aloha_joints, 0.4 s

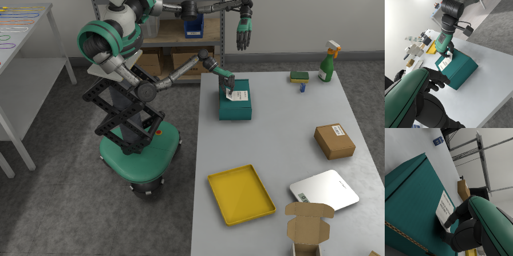R joints 43 2 -46 86 -21 -84 23, 598 -34 839, 23 -47 -85, 97 20 15, 0, tips 16 36 124, 16 57 125, 7 45 63, -10 43 56, -22 42 51. L joints 67 37 -29 56 93 -96 -83, 597 278 926, 9 -17 -98, -1 99 -17, 84, tips 15 3 125, 21 -96 126, 4 -96 125, -13 -96 122, -27 -96 107. Torso joints 226. Base. Camera 895 -1363 1917, -25 67 -70, 95 30 -6
[1.164, 0.647, -0.505, 0.971, 1.617, -1.679, -1.444, 0.87, 0.015, 0.003, 0.125, 0.021, -0.096, 0.126, 0.004, -0.096, 0.125, -0.013, -0.096, 0.122, -0.027, -0.096, 0.107, 0.757, 0.030, -0.798, 1.506, -0.371, -1.475, 0.398, 0.00, 0.016, 0.036, 0.124, 0.016, 0.057, 0.125, 0.007, 0.045, 0.063, -0.010, 0.043, 0.056, -0.022, 0.042, 0.051, 0.226, 0.000, 0.000, 0.000]

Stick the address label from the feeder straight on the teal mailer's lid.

[1.169, 0.645, -0.506, 0.966, 1.616, -1.682, -1.444, 0.87, 0.015, 0.003, 0.125, 0.020, -0.095, 0.126, 0.004, -0.096, 0.125, -0.013, -0.096, 0.122, -0.028, -0.097, 0.106, 1.002, -0.059, -0.805, 1.178, -0.054, -1.627, 0.242, 0.13, 0.015, 0.027, 0.124, 0.015, 0.068, 0.125, 0.007, 0.043, 0.073, -0.010, 0.041, 0.065, -0.022, 0.039, 0.056, 0.225, 0.000, 0.000, 0.000]
